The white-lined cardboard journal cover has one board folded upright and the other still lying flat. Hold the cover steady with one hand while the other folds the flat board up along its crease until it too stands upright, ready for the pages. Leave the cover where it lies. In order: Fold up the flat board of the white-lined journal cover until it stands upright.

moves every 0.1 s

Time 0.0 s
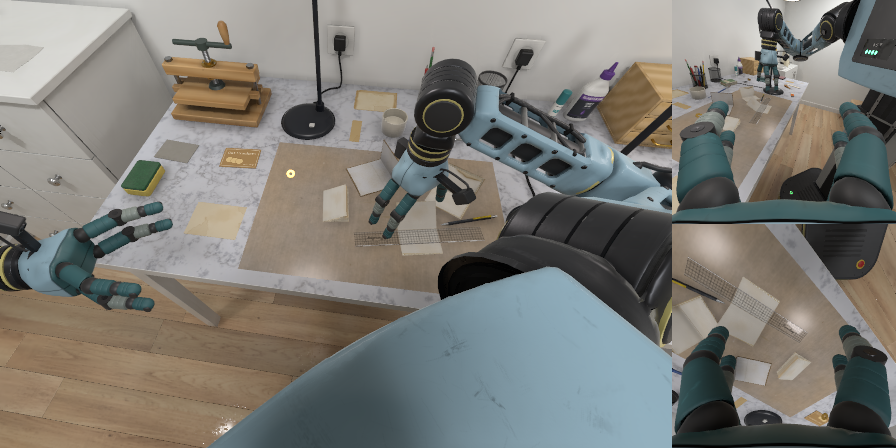C558 R530609332501600499420500439112t519434631i519566631m481566631r481434631e598575304 L434588297598507517518487403112t519566631i519434631m481434631r481566631e404598216 E463558

R500499499 L500500499
E495490
E482467
E468442
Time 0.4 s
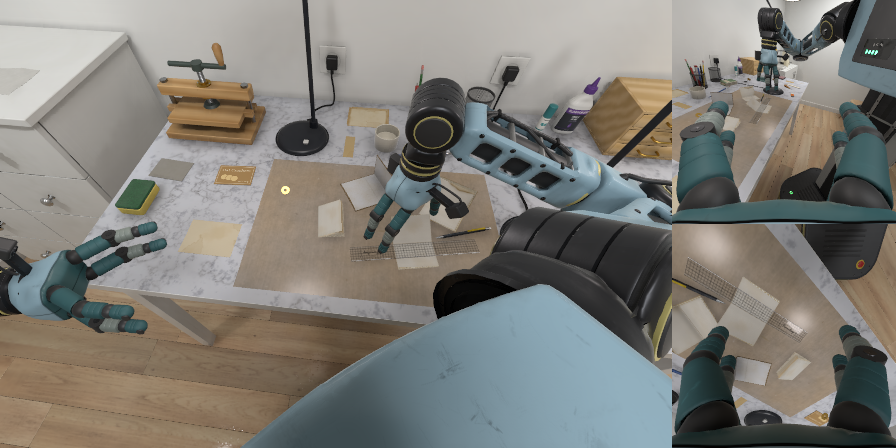C553 R526610332501600499423500436112t519434631i519566631m481566631r481434631e595576306 L432590294597507521522487403112t519566631i519434631m481434631r481566631e405599211 E461553

E461429
E467439
hold
hold
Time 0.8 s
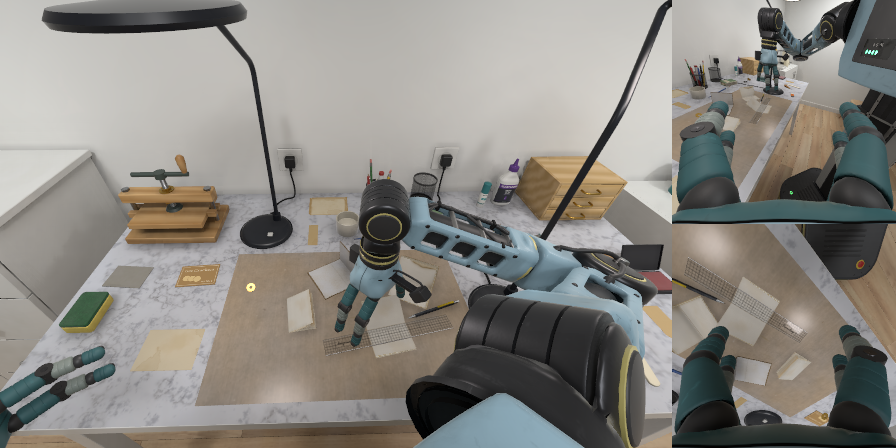C540 R514614331501600499432500427112t519434631i519566631m481566631r481434631e585580315 L425594281594507533534487407112t519566631i519434631m481434631r481566631e408604196 E453540

hold
hold
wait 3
R500499501501504501500t500511500i500490500m500490500r500510500e502495501 L503499505500499501500
R500498503502509502500t500512500i500488500m500488500r500512500e503490501 L505500512500498502500
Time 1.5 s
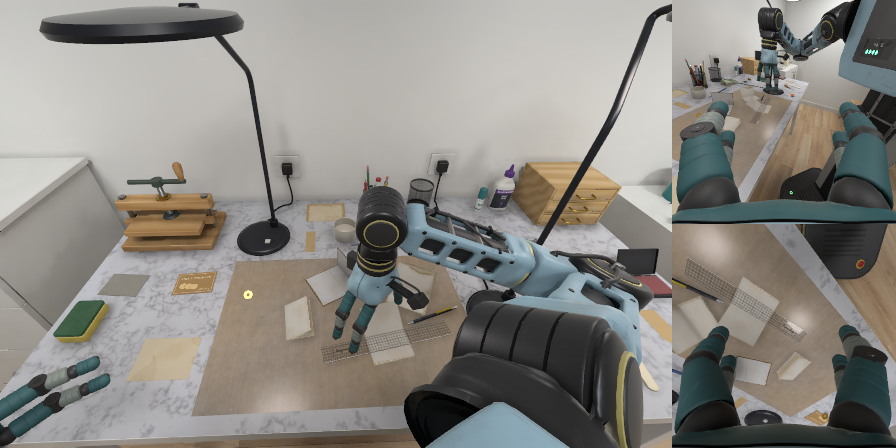C539 R513614331500600499431500427111t519437632i519564631m481564631r481436631e585580315 L425594281594507534535487407112t519566631i519434631m481434631r481566631e408604196 E453539

R499496506503515502500t500511500i500489500m500489500r500511500e505485503 L509501521500497503500
R498495509503520503500t500510499i500490499m500490499r500510499e504487503 L511501527500496504500
R498494510503522504500t500511500i500489500m500489500r500511500e502493501 L512501531500495505500
R497493511503523504500t500511500i500489500m500489500r500511500 L513501532500495506500
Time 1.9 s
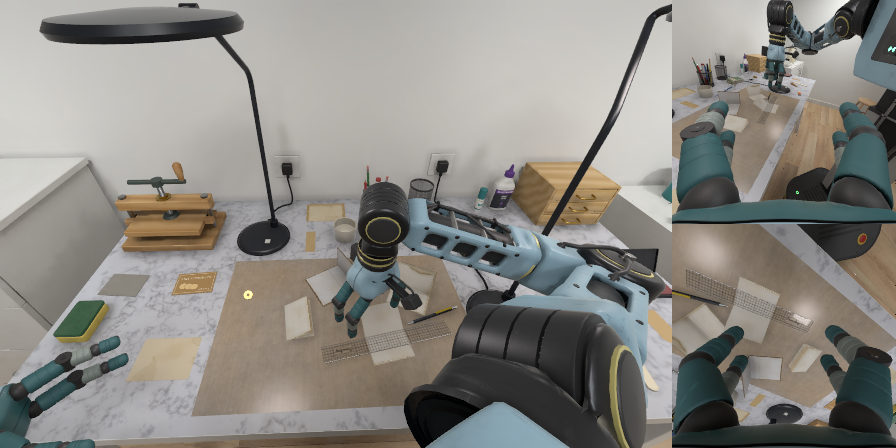C539 R512613334498600503418500443081t519452631i519549631m481549631r481451631e586576316 L428595290592511537538488408112t519566631i519434631m481434631r481566631e409604201 E453539

R498493511502524504500t500512500i500489500m500489500r500511500 L513501532501495506500
R498492511502524505500t500511500i500489500m500489500r500511500 L514501532501495506500
R498493510502524505500t500512500i500489500m500489500r500511500 L514501532501494506500
R498492510503524505500t500512500i500489500m500489500r500511500 L514501531501494507500
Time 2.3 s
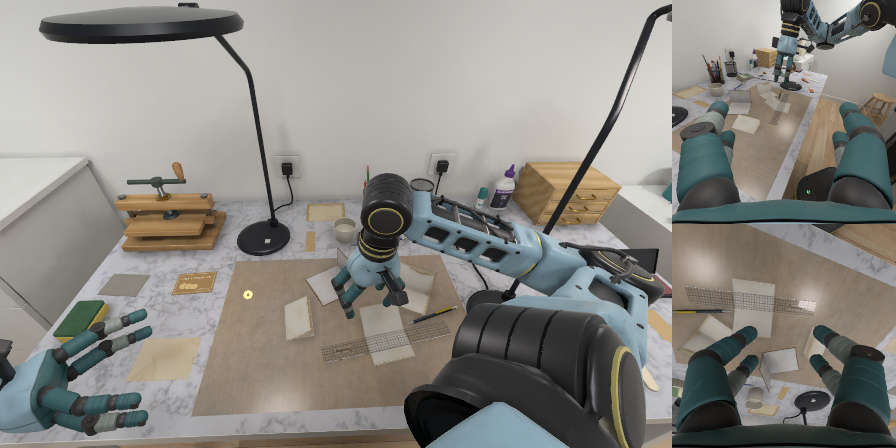C539 R512611338494600506406496467054t519466631i519537631m481537631r481463631e586577315 L432595301589517542544491411112t519566631i519434631m481434631r481566631e410602208 E453539

R498492510503524505500t500512500i500488500m500488500r500512500 L514500530502494508500
R498492511502524505500t500512500i500488500m500488500r500512500 L514500529502495508500
R498492510502523506500t500506500i500487500m500487500r500513500 L514500529503495508500
R498492510502523506500t500505500i500494500m500494500r500506500 L514500529503495508500
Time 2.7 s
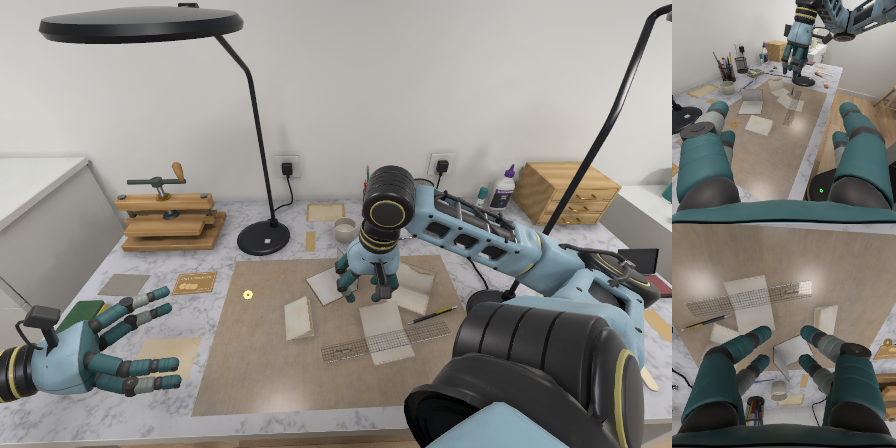C539 R511608342491599511401491494027t519480631i519523632m481523632r481477632e585579315 L437596311585523547549497413112t519566631i519434631m481434631r481566631e411601214 E453539

R499492510502523506500i500494500m500494500r500506500 L514499528503494508500
R499491511501523507500t500506499i500494498m500494498r500506498 L514498527503495508500
R499491511501523507500t500501500i500497500m500497500r500503500 L514499526504495509500
R499491510501524507500i500499500m500499500r500501500e499501500 L514498526505495509500
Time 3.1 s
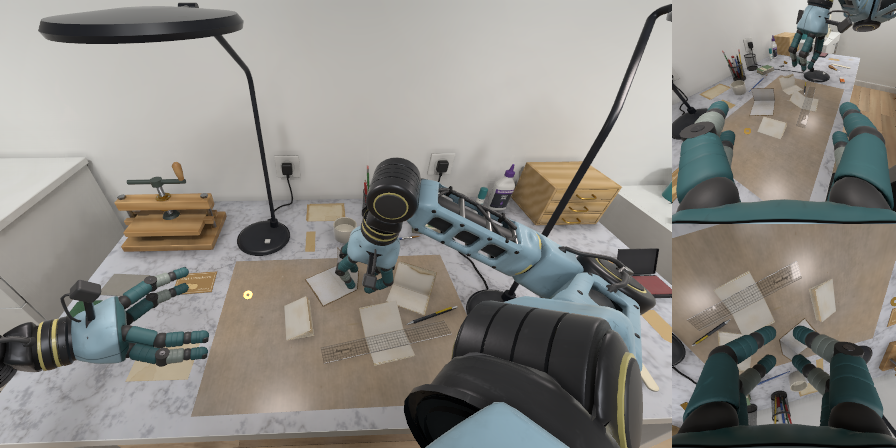C539 R510606346487598515403484521016t519485631i519517631m481517631r481483631e585580315 L441596321580529552553505416112t519566631i519434631m481434631r481566631e412599220 E453539

R499491510501524507500t500498500e499500501 L514498525505495509500
R499491510501523507500 L514497525505495509500
R500491510501523508500 L514496524505496510500
R500490510500523508500 L514496524506496510500
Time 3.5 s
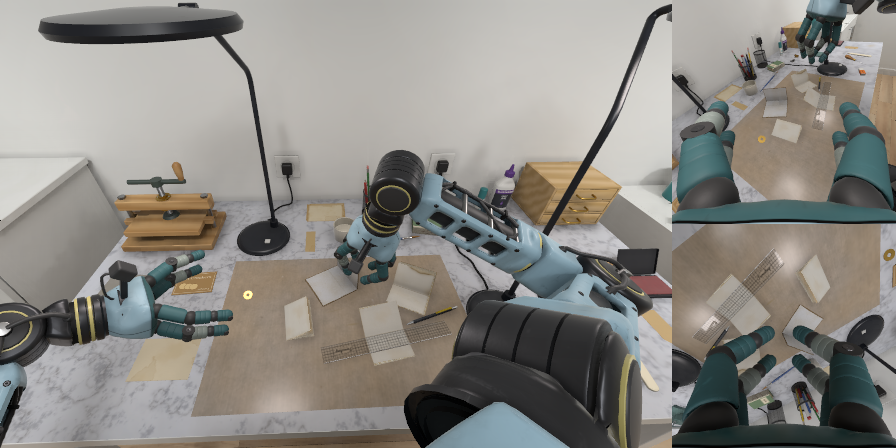C539 R510603350484597520414476546018t519483631i519517631m481517631r481483631e584581315 L446595330574534558556515419112t519566631i519434631m481434631r481566631e414597225 E453539

R500490510500523508500 L514496523507496510500
R499490510500522508500 L514496522507496510500
R500490510500522508500 L514495521507496510500
R500489510500522509500 L514494521507496511500
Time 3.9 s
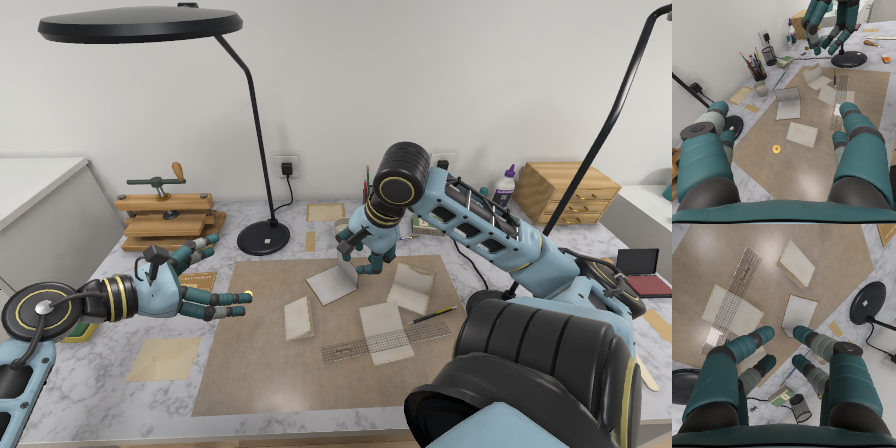C539 R509600354481595524432469566018t519483631i519517631m481517631r481483631e583582315 L450594338568538563557528422112t519566631i519434631m481434631r481566631e416594230 E453539

R501489510500523509500 L514493520508497511500
R501490509500523510500 L514492519509497511500
R500490509499522510500 L515492518509498510500
R500489509499522510500 L515492518509498510500
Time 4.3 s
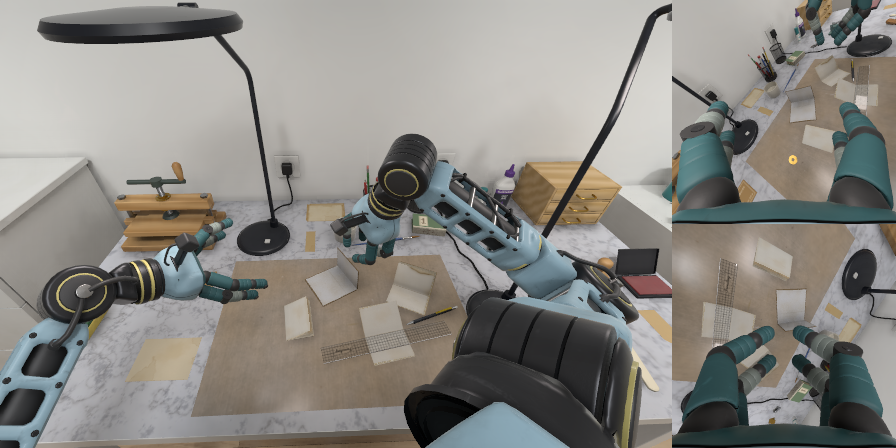C539 R509597358478593529455464582018t519483631i519517631m481517631r481483631e582584315 L455592346561540569555541427112t519566631i519434631m481434631r481566631e418591234 E453539

R501489509499522510500 L515491518509498511500e512495512
R501489509499522510500e499501501 L515491517510498511500e511495512
R502489509499521510500 L515490516510498511500e510495511
R502488509499521510500 L515489515511499511500
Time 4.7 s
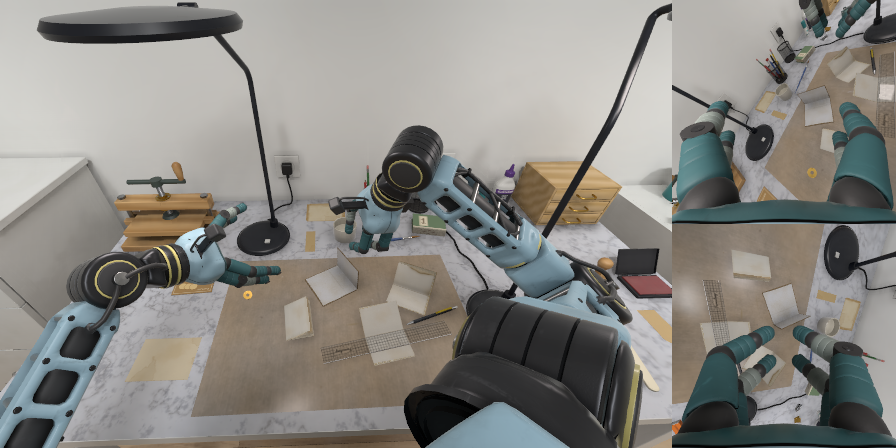C539 R510593362475591534481462590018t519483631i519517631m481517631r481483631e581585315 L460590352555539574550555433112t519566631i519434631m481434631r481566631e421589238 E453539

R502488509499521511500 L515489514511500511500
R501488509499522511500 L516488513511500511500e505489510
R501488509499521512500 L517488512511500511500e501486509
R502488509498521512500 L517487511512500511500e499484509
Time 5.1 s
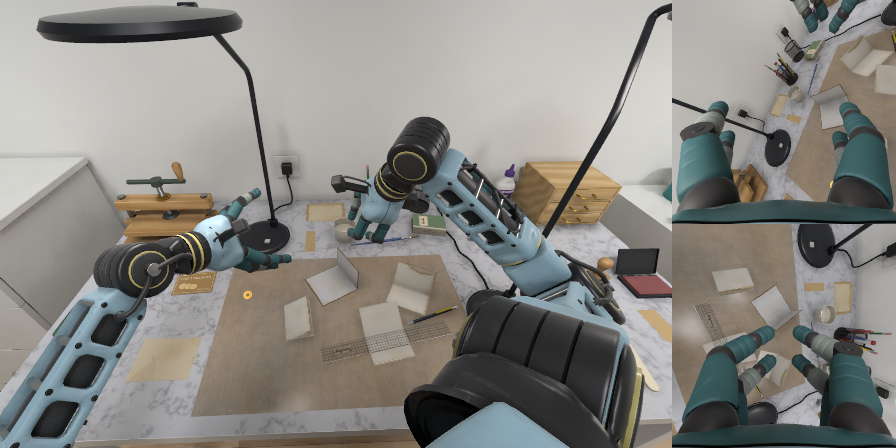C539 R510589365473588539509462592018t519483631i519517631m481517631r481483631e580586316 L465586357550537579542569441112t519566631i519434631m481434631r481566631e423586241 E453539

R502488509498521512500 L517488510512501511500e498483509
R503488509498521512500 L517487509512502511500e498482508
R503488508498520512500 L518487509512502511500e499481509
R503487508498520512500 L519487508513503511500e500480509
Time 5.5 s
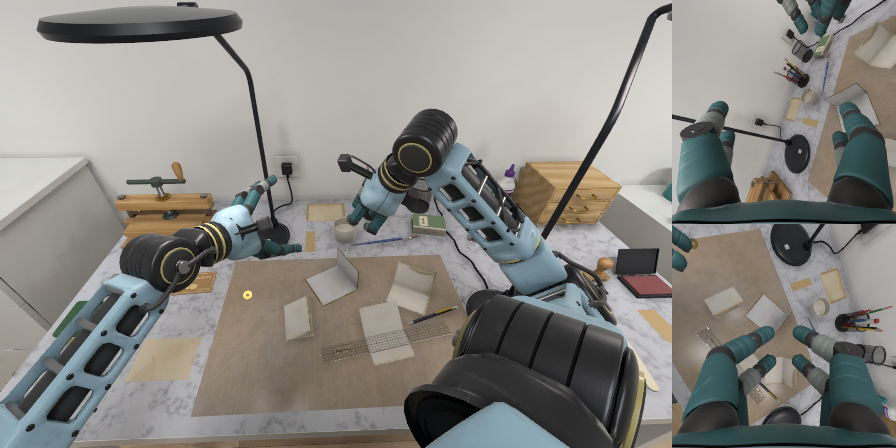C539 R511585369471585543536468588018t519483631i519517631m481517631r481483631e578587316 L471582361546532583531581451112t519566631i519434631m481434631r481566631e422580244 E453539

R503487508498520513500 L520487507513503511500e501480509
R503487508498520513500 L520487505513504511500e501479509
R503487508498520513500 L520486504513504511500e502480509
R503487508498520513500 L521487503513504511500e503479509
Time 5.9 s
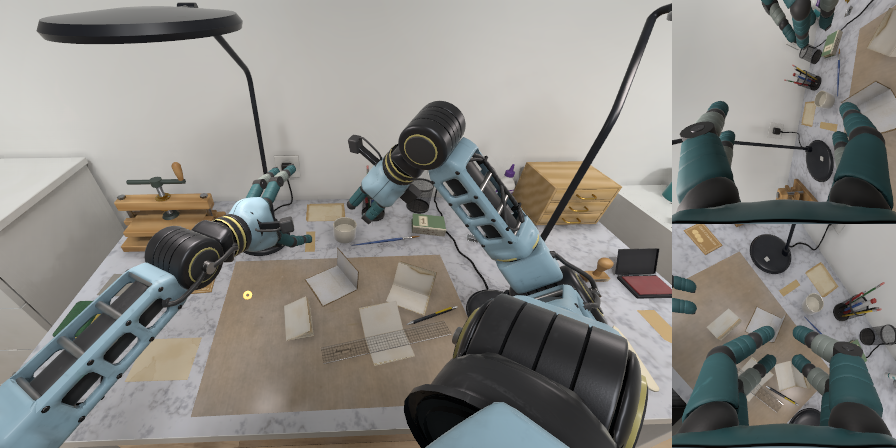C539 R512581372469582548559478577018t519483631i519517631m481517631r481483631e577588317 L477578364546525585518591463112t519566631i519434631m481434631r481566631e422574247 E453539

R503487508498519514500 L521488502513505511500e504480508
R504487507497519514500 L522488501513505511500e505479508
R504487506498518513500 L521489500512506510500e506479509
R503489505498516512500 L519490499510505509500e505479507
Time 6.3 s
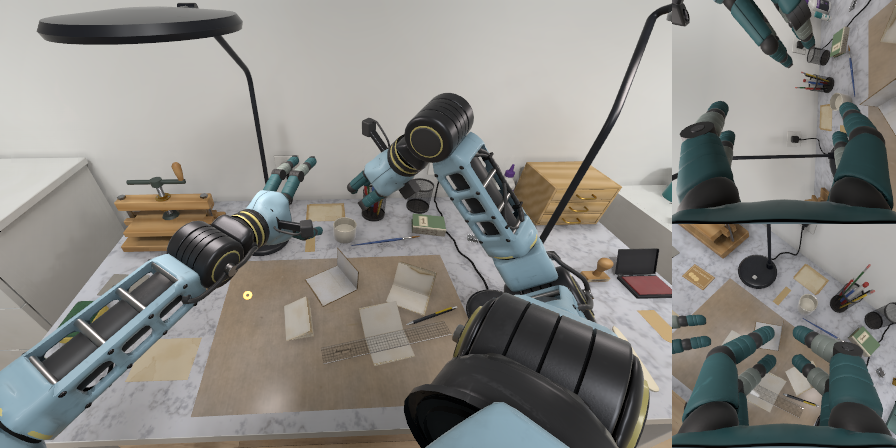C539 R513577375467579552578491562018t519483631i519517631m481517631r481483631e575589318 L484574366548518586505597476112t519566631i519434631m481434631r481566631e424567250 E453539

R502491504498512510500 L515492498508504507500e504483505
R502493503499509507500 L511494497506503506500
hold
L503498497502501502500
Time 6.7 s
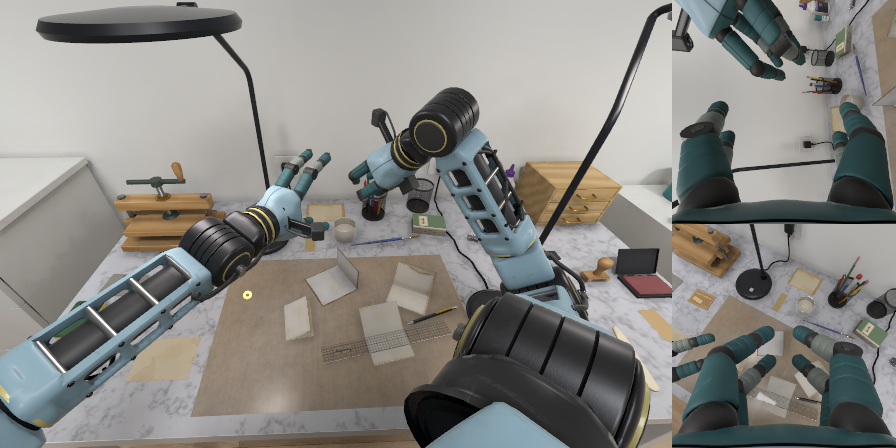C539 R513575377467577555585499553018t519483631i519517631m481517631r481483631e574590319 L488572366550516585497599484112t519566631i519434631m481434631r481566631e425563251 E453539

R500498499500501501500
hold
hold
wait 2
R500499498
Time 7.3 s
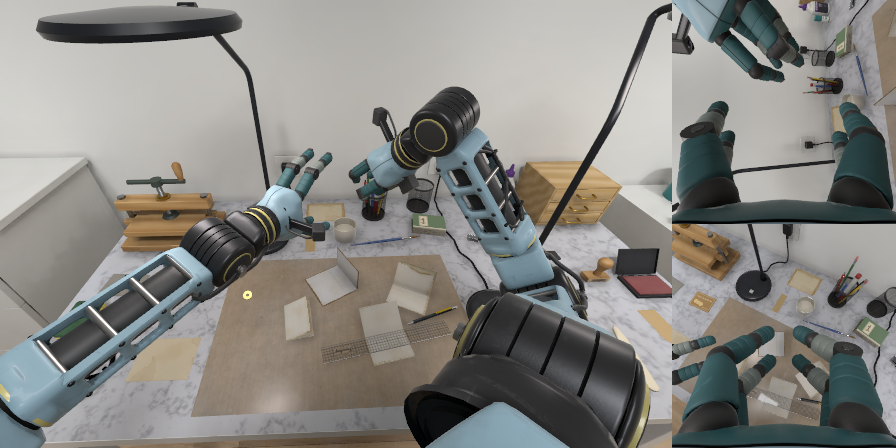C539 R514575377466577555585500552018t519483631i519517631m481517631r481483631e574590319 L489572366551515585496599485112t519566631i519434631m481434631r481566631e425563251 E453539

R500499497 L501499496
R500498496 L501498495
hold
L500499497
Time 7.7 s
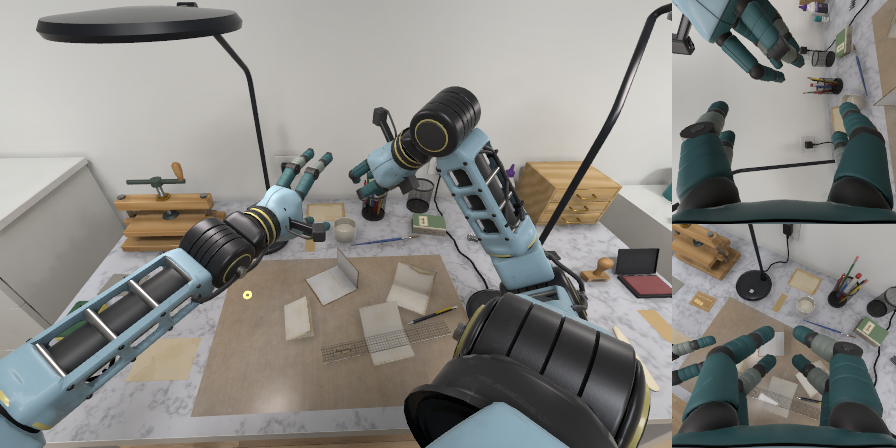C539 R514574376466577555585500552018t519483631i519517631m481517631r481483631e574590319 L489571365551515585496599485112t519566631i519434631m481434631r481566631e424564251 E453539

hold
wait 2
R500500499
R500503499e501503500 L500503498e501500501
R500509498e501509500 L500509498e501506501
